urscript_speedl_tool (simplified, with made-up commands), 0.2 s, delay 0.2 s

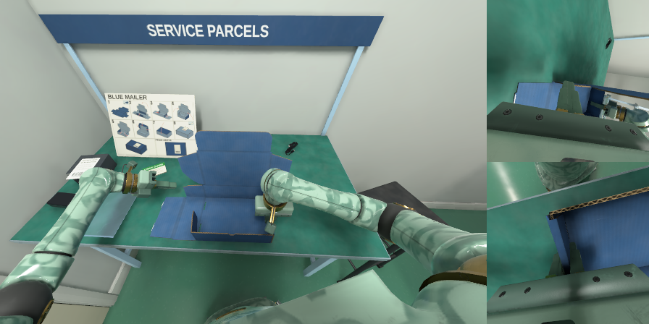R 93 552 248, 1 100 0, -100 1 3, 9. L -270 510 363, 73 59 34, 63 -77 -3, 0. Base. Head -15 46. Camera 586, 0 72 69, 100 0 0

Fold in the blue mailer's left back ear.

right: speedl(in_tool([0.000, 0.000, 0.000, 0.00, 0.00, 0.00]), a=5)
right: rq_move(254)
left: speedl(in_tool([0.001, 0.000, 0.003, 0.00, 0.00, 0.00]), a=5)
left: rq_move(255)
set_base([0.000, 0.000, 0.00])
set_head([0.00, 0.00])
